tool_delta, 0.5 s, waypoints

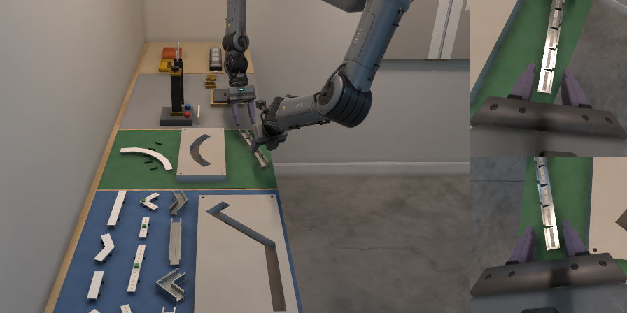R 48 779 1666, 17 78 -60, -96 0 -27, 46. L 99 780 1478, -17 78 60, 96 0 28, 46. Base. Camera 845, 1 48 87, 100 -2 0

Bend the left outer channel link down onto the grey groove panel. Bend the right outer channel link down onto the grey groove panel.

R479501525500499500500 L480499524500499501500 B500500500
